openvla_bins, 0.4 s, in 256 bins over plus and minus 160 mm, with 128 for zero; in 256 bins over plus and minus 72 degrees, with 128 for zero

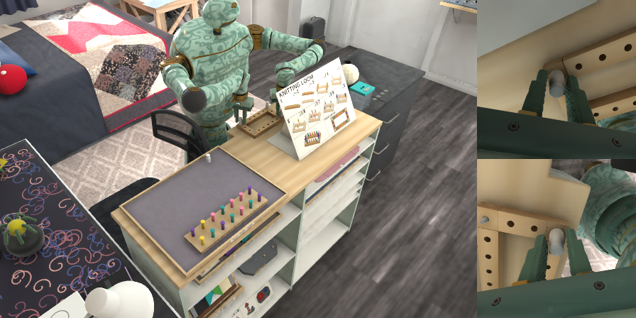R 10 -177 1696, 2 74 67, -94 -22 27, 24. L 201 -219 1740, 2 74 67, -99 10 -9, 24. Base. Camera 1050, -2 -74 -67

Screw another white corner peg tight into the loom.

128 129 127 126 70 76 55 128 128 128 126 71 75 55 128 128 128
